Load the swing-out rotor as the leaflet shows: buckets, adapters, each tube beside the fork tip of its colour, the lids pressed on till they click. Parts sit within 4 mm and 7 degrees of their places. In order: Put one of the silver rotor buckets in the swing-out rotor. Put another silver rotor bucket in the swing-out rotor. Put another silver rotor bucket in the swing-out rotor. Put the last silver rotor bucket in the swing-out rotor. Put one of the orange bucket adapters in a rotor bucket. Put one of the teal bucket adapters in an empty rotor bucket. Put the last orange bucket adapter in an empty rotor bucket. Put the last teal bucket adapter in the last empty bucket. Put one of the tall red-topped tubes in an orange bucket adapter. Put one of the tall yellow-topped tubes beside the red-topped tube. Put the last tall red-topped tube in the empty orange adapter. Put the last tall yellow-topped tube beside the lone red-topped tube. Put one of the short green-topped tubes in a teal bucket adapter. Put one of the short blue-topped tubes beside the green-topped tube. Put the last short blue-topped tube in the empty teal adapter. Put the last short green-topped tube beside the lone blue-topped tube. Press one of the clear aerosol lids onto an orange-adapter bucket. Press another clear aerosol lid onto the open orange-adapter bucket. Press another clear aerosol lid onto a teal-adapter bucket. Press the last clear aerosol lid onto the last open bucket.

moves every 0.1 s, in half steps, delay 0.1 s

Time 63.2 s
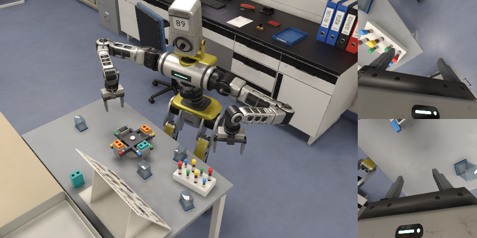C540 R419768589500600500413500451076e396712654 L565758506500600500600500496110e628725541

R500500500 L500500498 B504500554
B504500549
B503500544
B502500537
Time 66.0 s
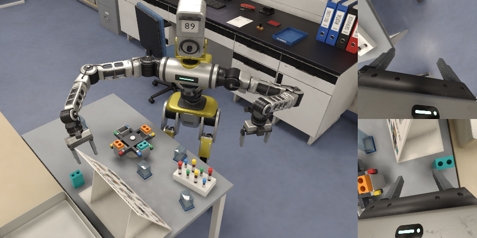C540 R397774502534586463425501434076e395717590 L591758518500600500598500522110e642724566

R462504430484502490500
R474504448488502492500
R486502472
R496502490
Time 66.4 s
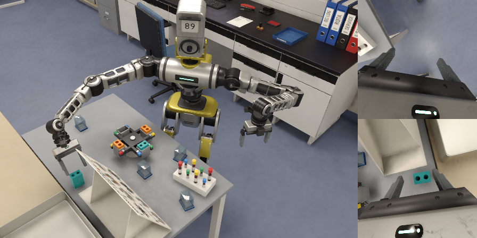C540 R390775488539580454424500434076e402722576 L591758518500600500598500522110e642724566

hold
hold
R498516502500502500500
R496532506
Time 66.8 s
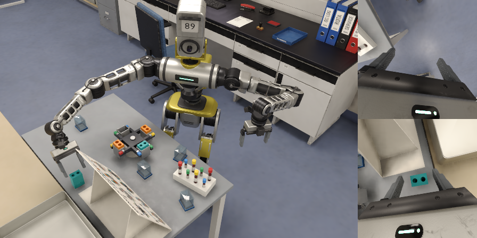C540 R390775488539580454424499435076e402722576 L591758518500600500598500522110e642724566

R496534504500502498500
R498526502
R502514500
hold
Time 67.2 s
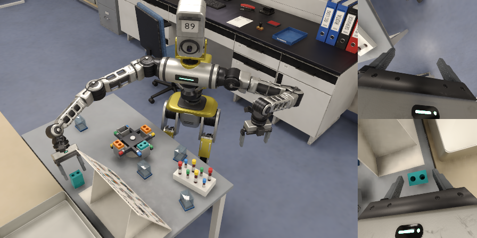C540 R389782489539580454424500436076e403725576 L591758518500600500598500522110e642724566

hold
R500500500500500502468
hold
R500498500500500500500
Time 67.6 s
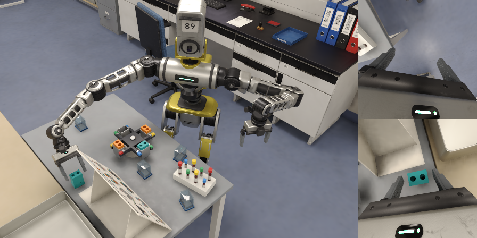C540 R389782488539580454424499435058e402725576 L591758518500600500598500522110e642724566

hold
R500494500
R502472506500500500493
R506448518500500500504
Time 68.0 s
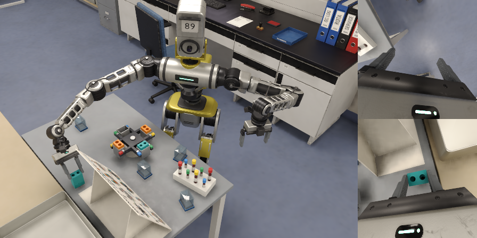C540 R389781489539580454424500436048e401724577 L591758518500600500598500522110e642724566

R514444546
R524454570
R530466588500498498500
R536472596500496498500
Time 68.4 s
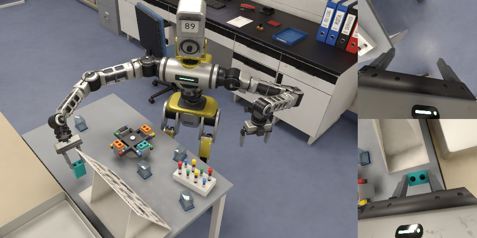C540 R392771497538580453423499436048e394719591 L591758518500600500598500522110e642724566

R542474600
R546476600
R550476596
R554476594502496498500
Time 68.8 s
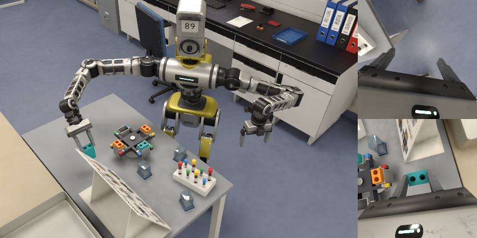C540 R402765521539580454424499435048e390716621 L591758518500600500598500522110e642724566

R558476590
R560476588
R564476586500498500500e522498586
R570476584e528504582 Le500500500
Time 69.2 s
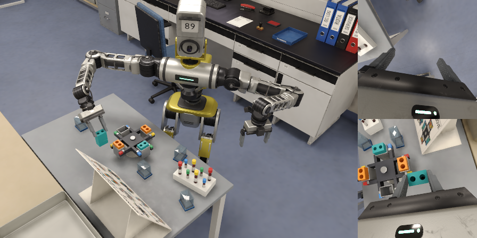C540 R415760541540580455425500434048e393714640 L591758518500600500598500522110e642724565

R570478580e532504574
R570482576500496498500e534502568
R558492562e532506554
R542504544e524504538
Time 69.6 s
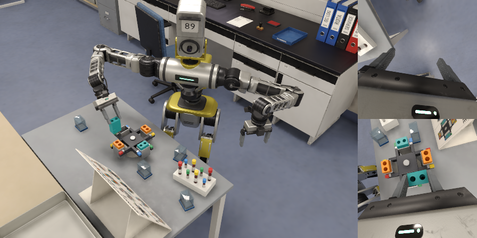C540 R430755557541579455426499433048e400715655 L591758518500600500598500522110e642724566

R524508524
hold
hold
R498508500
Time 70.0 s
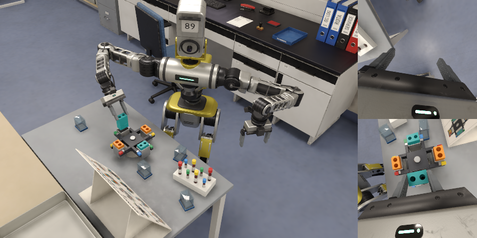C540 R434756562541579455426500432048e402715658 L591758518500600500598500522110e642724566

R496518500
R496520500
R498520500
R500534500
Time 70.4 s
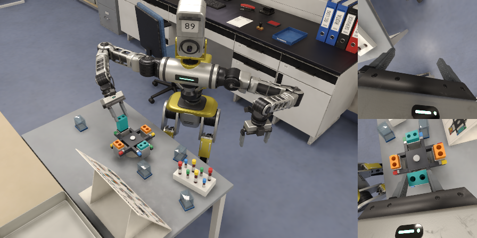C540 R433760562541579455427500432048e402715658 L591758518500600500598500522110e642724566

R500550500
R500556500
R500552500
R500538500
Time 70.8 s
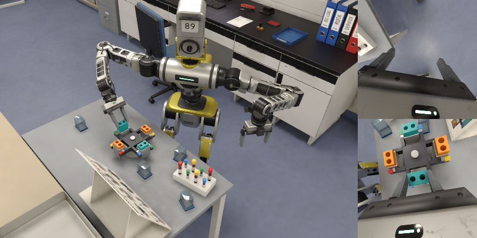C540 R433770562541579455426500432048e401714656 L591758518500600500598500522110e642724566

R500522500
R500510502
hold
hold
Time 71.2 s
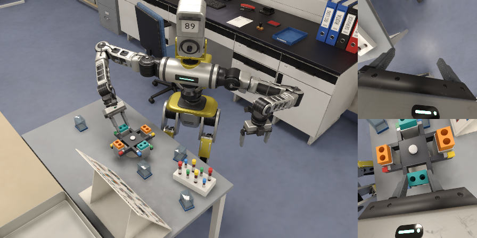C540 R434775562541579455426500432048e400713655 L591758518500600500598500522110e642724566

L510500492500492500500
L522500484500482500500
L532500478500472500500e500504504
L538500476500468500500e502500508
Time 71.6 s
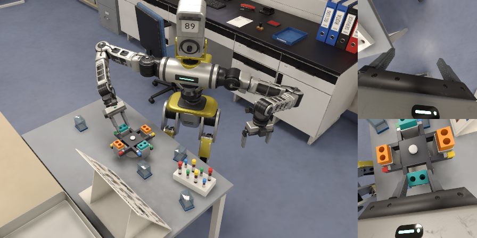C540 R434775562541579455426500432048e401713656 L594758516500600500595500530110e642725566

L540500474500466500500e500502504
L540500472500466500500
L540500472500466498500
L540498472500466498500
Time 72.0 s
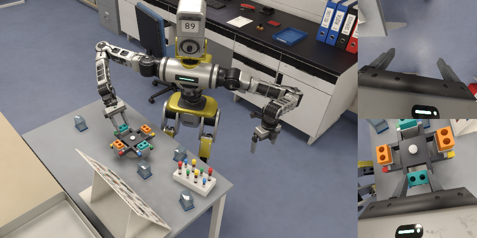C540 R434775562541579455426500432048e401713656 L603758510499600500584501554110e642725567

L538500472498468500500
L536500474498470500500
L528500480500476498500
L518500486500484498500
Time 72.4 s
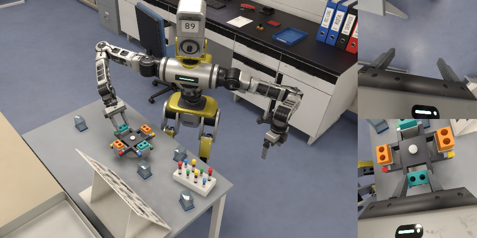C540 R434775562541579455426500432048e401713656 L611758505500600500570501572110e642724566

L508500494500492500500
L504498498
hold
hold
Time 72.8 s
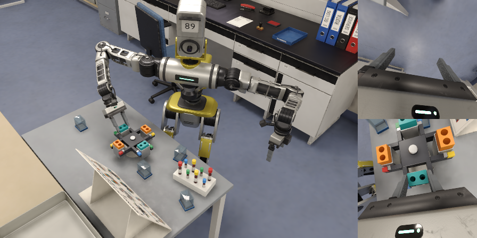C540 R434775562541579455426500432048e400713656 L613758504500600500566500576110e642723566

L498500500
hold
L496500500
L494500500
L492500498e498506496
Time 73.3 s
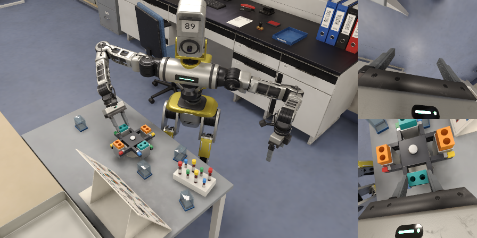C540 R434775562541579455426500432048e400713656 L613758504500600500566500575110e642723566

L490500498500502502500e498506496
L486500498e498500494
L484502498e498502494
L482500498498502502500e498500494
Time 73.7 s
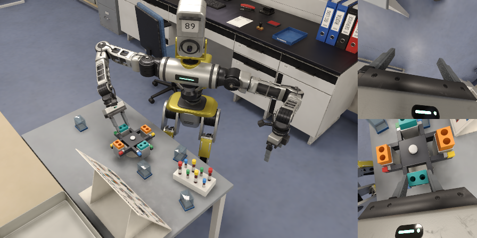C540 R434775562541579455426500432048e400713656 L610758503499600500566501575110e642724565

L480500498e498500494
L480498498500502502500e496502490
L478498498500502502500e494498486
L476500500500502502500e498498492
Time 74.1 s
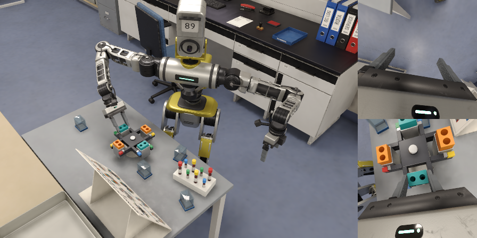C540 R434775562541579455426500432048e400713656 L605758503498600499568502574110e641723563

L474498500500502502500e496496488
L474496498500502502500e496496488
L474496498e496494488
L474496500500502500500e498490490
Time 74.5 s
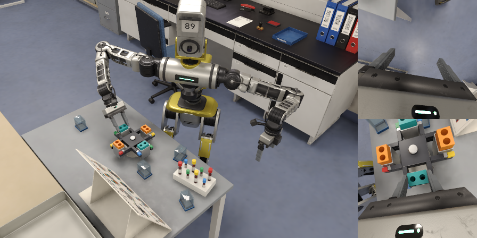C540 R434775562541579455426500432048e400713656 L600757503497600499569503573110e640723560

L476496502500504500500e496490488
L476496502e500492494
L476496504e498492492
L478494504e500490494
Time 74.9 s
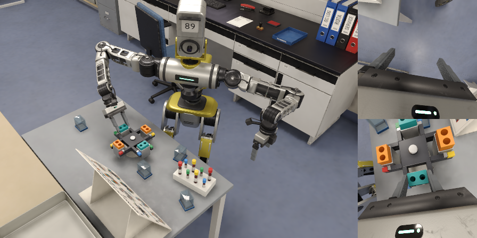C540 R434775562541579455426500432048e400713656 L595756503497600499570503572110e639721558

L480494504e500488494
L482494504e500488494
L484494506500500498500e498490492
L486494506e500488494
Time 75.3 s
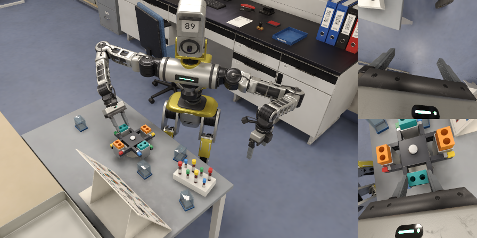C540 R434775562541579455426500432048e400713656 L591755504497600499570502572110e639718557

L486496506e500486496
Re498508500 L488496506500498500500e502486498
L490496508500498498500
L492496508500498498500
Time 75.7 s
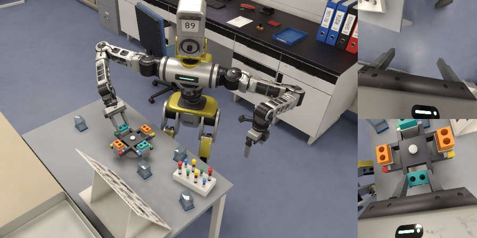C540 R434775562541579455426500432048e401714656 L588754506498600499569502572110e639716556

L492496506
L494496506500498500500
L496498508500496498500
L496498508
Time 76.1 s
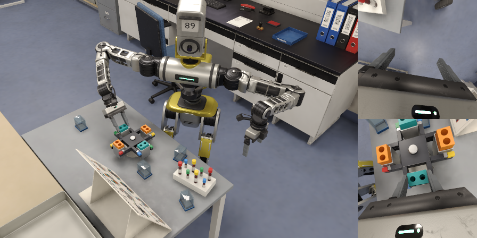C540 R434775562541579455426500432048e401714656 L587754507499600499568501574110e639716556

L496498506
L498498506500498500500
L498498506
L498498504502498500500
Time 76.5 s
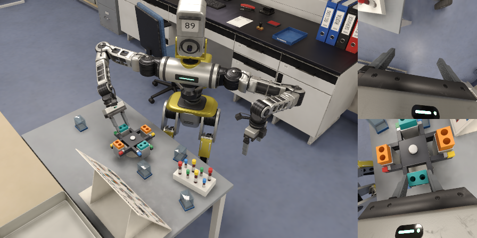C540 R434775562541579455426500432048e401714656 L587753509500600499567501574110e639716556

L498500504502498500500
L498500502500498500500
L500500502
L500500502
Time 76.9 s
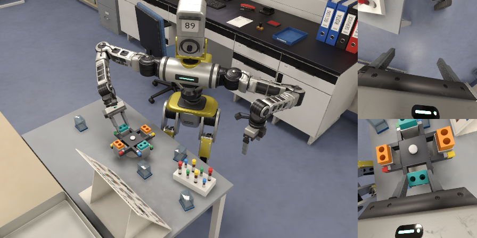C540 R434775562541579455426500432048e401714656 L586753509500600500566500575110e639716556

Le502488500
Le500484500
hold
L500500500
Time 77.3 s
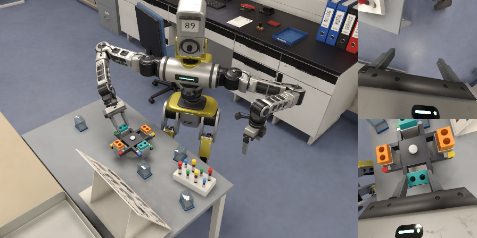C540 R434775562541579455426500432048e401714656 L586753509500600500566500575110e639715556

hold
R498502500502500500514 L490502496500500500460
L468508488500502500460
R500490500 L446516478500506500460
R500464500502500502500 L428522470500508498460
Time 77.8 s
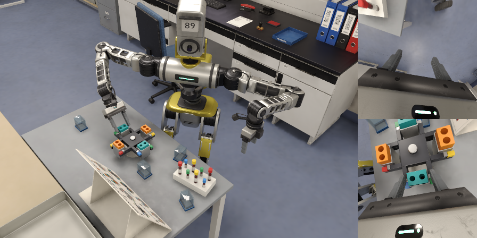C540 R433774562541580456426500432062e401714656 L580755507500600500567500574068e636717550

R496448500508500508500 L416526468500508500464
R488452504518500518500 L412528466500508500500
R476462506526500524500 L414526466500508500500
R464472506528500526500 L414526466500510500500
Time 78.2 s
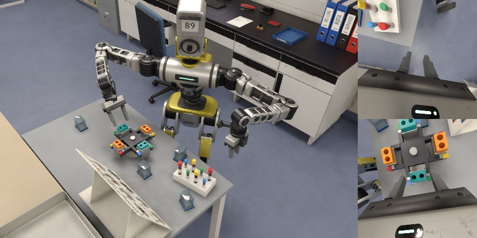C540 R431764563531589466426500432062e398714652 L562760499500600501572499570032e622722534

R456478508528498526500 L414524466498510500500
R450484508528498526500 L418524468498508502500
R448486508528500524500 L430520472500506502500
R450488510528500524500 L448516478500506500500
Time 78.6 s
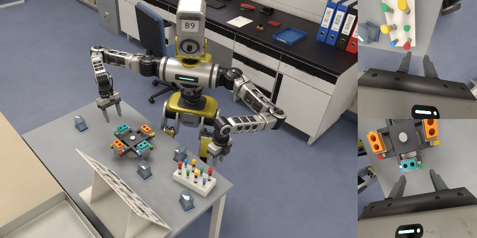C540 R420760564514598485427500432062e394713642 L544766492500600501576500565032e607725524

R456488508524500522500 L468510488
R468490506518500518500 L486504496
R480494504512500512500
R490498502
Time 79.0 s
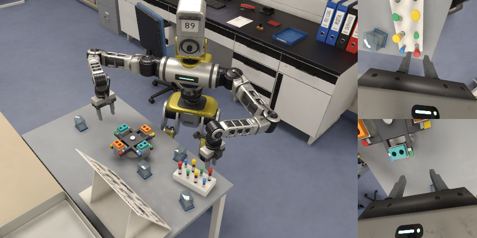C540 R413758566501600499427500432062e392713634 L540767491500600500577499564032e603726522

hold
hold
hold
L502518498
L502536496
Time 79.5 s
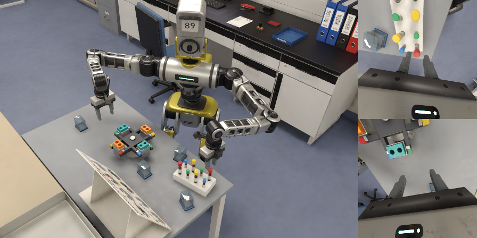C540 R412758566500600500427500432062e392713634 L540767491500600500577500564032e603726522

L500538496
L500528498
L500516500
hold
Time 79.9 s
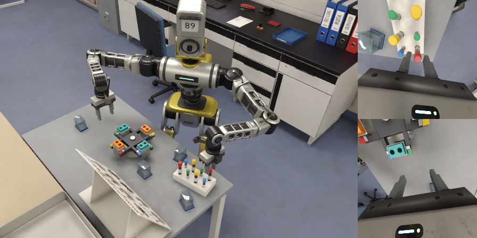C540 R412758566500600500427500432062e392713634 L540774490500600500577500564032e604729523

hold
L500500500500500500482
hold
hold
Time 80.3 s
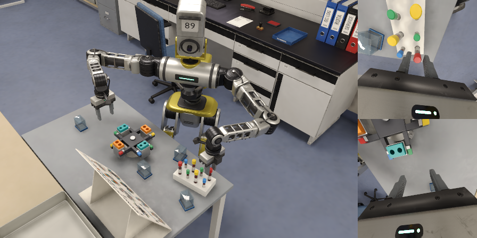C540 R412758566500600500427500432062e392713634 L540774490500600500577500564020e604729523

hold
L500496500
L500476500500500500494
L500456500
L500444500
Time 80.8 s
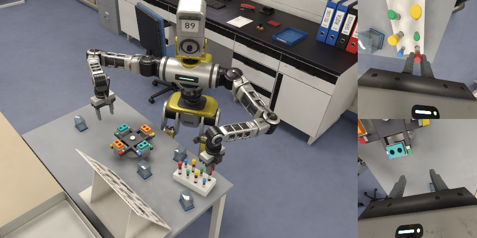C540 R412758566500600500427500432062e392713634 L540773490500600500577500564018e604728523

L498438502e496464492
L490426508500494500500e494444490
L480416518500486500500e492428490
L464422536500482500500e484424492
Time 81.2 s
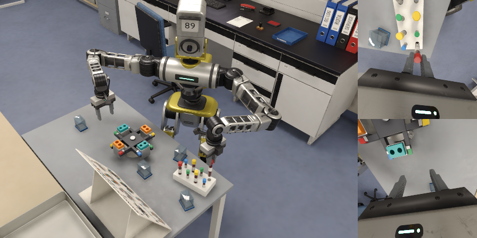C540 R412758566500600500427500432062e392713634 L540759491500600500576500565018e603720521

L448438552500482500500e470428490
L436460564500482500500e464446490
L430478570500482500500e450470486
L426492572502482500500e442484484
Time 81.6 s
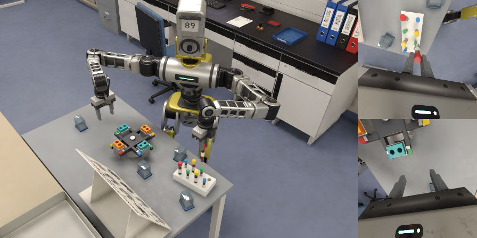C540 R412758566500600500427500432062e392713634 L529745501500600499566500575018e597705519

L426500574502482502500e438488486
L426504574500480502500
L426504574500480500500
L426504574500482500500
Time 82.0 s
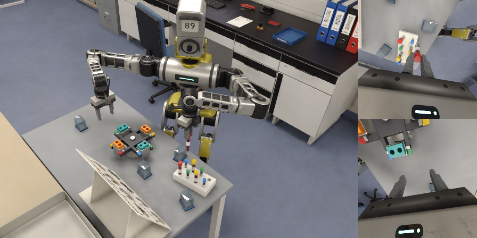C540 R412758566500600500427500432062e392713634 L511745519500600500553500585018e580702515

L426506572500482502500
L428506570500482502500
L434504564500484500500
L448504552500488500500
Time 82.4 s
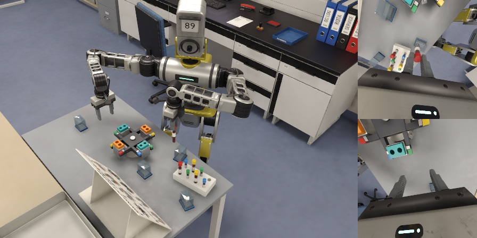C540 R412758566500600500427500432062e392713634 L497746533500600500543500590018e566700515

L464504536502490502500
L482502518
L494500506
hold
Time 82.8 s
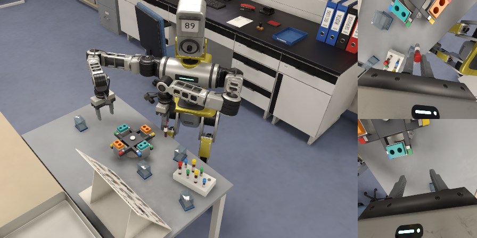C540 R412758566500600500427500432062e392713634 L489746541500600500536500593018e556699517

hold
B500500499
B500500492
B499500478
R500500502 B499500462
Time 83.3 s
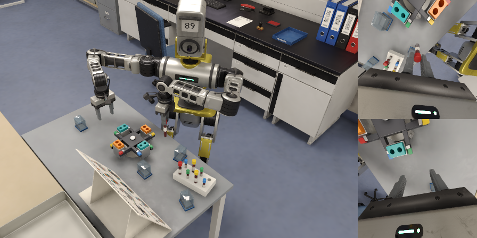C540 R412758567500600500426500433062e392713638 L487746542500600500538500592018e553699516

L498500502 B499500448
R498500502 B499500438
B498500432
R500500502 B498500430
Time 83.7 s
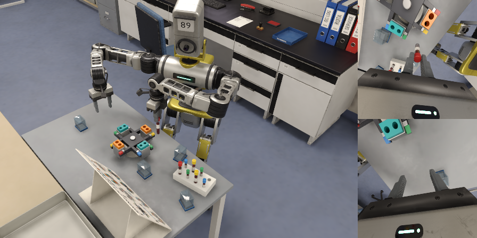C540 R405758587500600500416500446062e399713661 L476746549500600500553500585018e535699512

B499500432
B499500437
B499500446
B499500459
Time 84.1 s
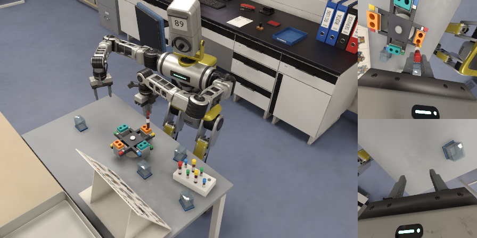C540 R403758608500600500408500462062e407713680 L465746558500600500567500574018e520699512

R500500498 B499500474
B500500489
R500500496 L502500498
R500500498
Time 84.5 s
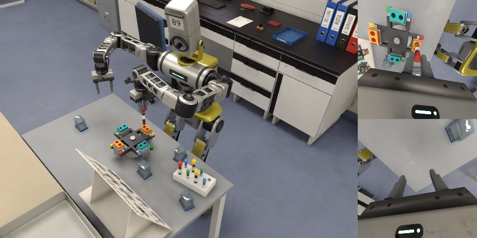C540 R403758619500600500405500470062e414713690 L460746564500600500573500568018e511699513

hold
hold
hold
hold
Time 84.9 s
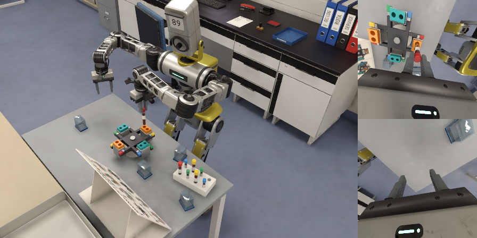C540 R403758618500600500405500470062e413713689 L461746563500600500573500568018e511699512

L500510500
L500522500
L500524500
L500522500
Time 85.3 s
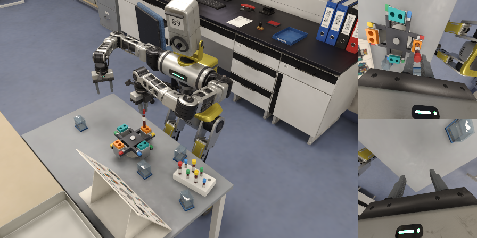C540 R403758619500600500405500470062e413713689 L461750563500600500573500568018e511701512

L500530500
L500540500
L500544500
L500544500
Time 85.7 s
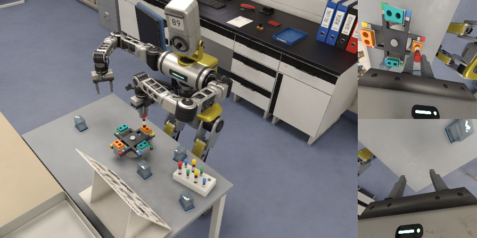C540 R403758619500600500405500470062e413713689 L461758563500600500573500568018e511705511

L500544500
L500544500
L500532500
L500520500
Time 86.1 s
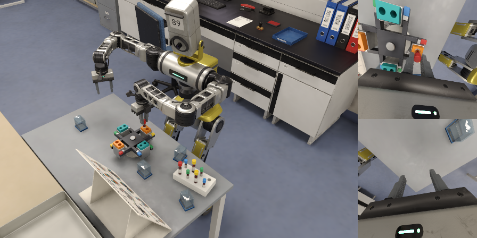C540 R403758619500600500405500470062e413713689 L461766563500600500573500568018e511709511

L500510500
hold
hold
L500508500500500500512
hold
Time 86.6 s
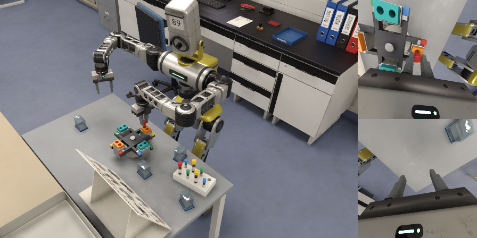C540 R403758619500600500405500470062e413713689 L461767563500600500573500568020e510710511

hold
hold
L500482500
L500454500
